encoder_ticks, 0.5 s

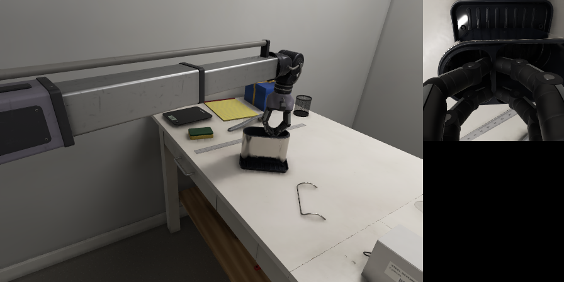R joints 78 262 261 3 -93 -132, 274 -966 985, 3 6 -100, 58 81 7, 0, tips 18 -7 145, 18 7 146, -18 7 145, -18 -7 145. Torso joints 900. Camera -348 -359 1394, 77 -43 -48, -48 -88 2
2930,262,261,2077,992,549,0,18,-7,145,18,7,146,-18,7,145,-18,-7,145,900

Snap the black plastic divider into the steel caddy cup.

2930,262,261,2075,994,550,0,18,22,125,18,-35,111,-18,-35,111,-18,34,113,885
